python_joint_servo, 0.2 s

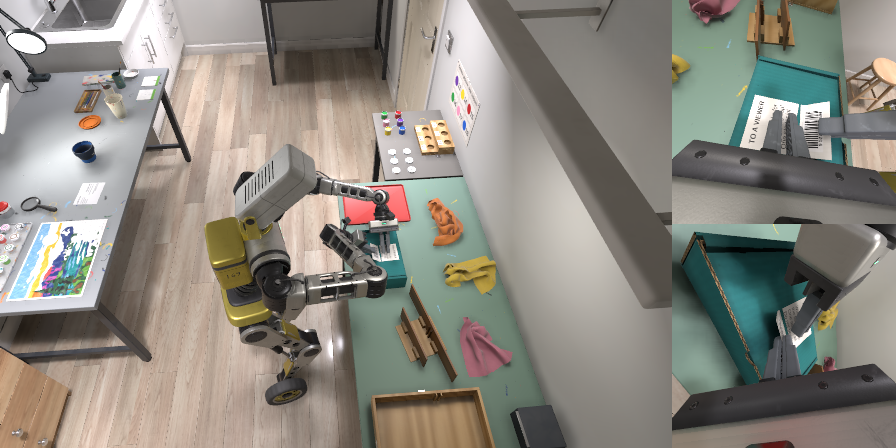R joints 82 10 -107 112 -149 101 29, 443 -16 99, 75 -17 -64, 62 -14 77, 0. L joints 58 19 -58 68 -80 72 -69, 499 -26 92, -15 -76 -64, -98 22 -3, 8. Torso joints 402. Base. Camera 35 -850 1458, 19 58 -79, 95 -31 -1
right.servo_j([1.429, 0.169, -1.876, 1.955, -2.594, 1.769, 0.510])
right.gripper.move(0.000)
left.servo_j([1.007, 0.326, -1.021, 1.192, -1.393, 1.261, -1.212])
left.gripper.move(0.008)
torso.move(0.402)
base.move(0.000, 0.000, 0.000)

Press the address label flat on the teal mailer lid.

right.servo_j([1.428, 0.171, -1.872, 1.955, -2.588, 1.763, 0.507])
left.servo_j([1.005, 0.323, -1.025, 1.184, -1.397, 1.260, -1.216])
left.gripper.move(0.009)
